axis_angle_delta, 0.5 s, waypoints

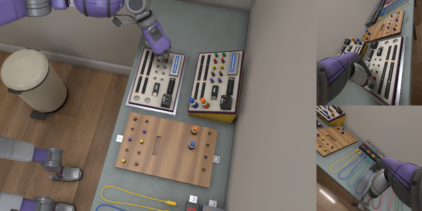R 362 -192 130, -10 0 -99, 99 0 -10, 96, tips 15 -12 123, 21 106 124, 4 106 125, -13 107 122. L 524 422 34, 10 9 -99, -63 78 1, 0, tips 15 -37 125, 16 -57 126, 7 -44 67, -10 -41 60. Base. Camera 572 -119 914, -4 37 -93, 100 7 -2

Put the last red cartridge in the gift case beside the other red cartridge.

right position: 0.0 0.0 0.0
left position: 0.3 0.6 -0.7; rotation: -0.65 -0.68 0.36 4.5; thumb: 0.1 -0.5 -0.2; index: 0.0 0.5 -0.1; middle: 0.0 0.0 0.0; ring: 0.0 0.0 0.0
